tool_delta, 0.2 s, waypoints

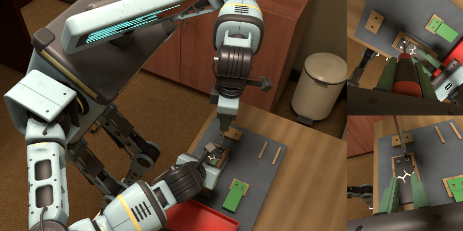R 97 891 568, 39 61 69, 87 -1 -49, 20. L 131 764 610, 0 100 0, -18 0 -98, 29. Base. Camera 1821, 0 77 64, 100 0 0

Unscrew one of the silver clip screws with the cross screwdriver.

R498500501500499500500 L499499500500500559471 B500500500
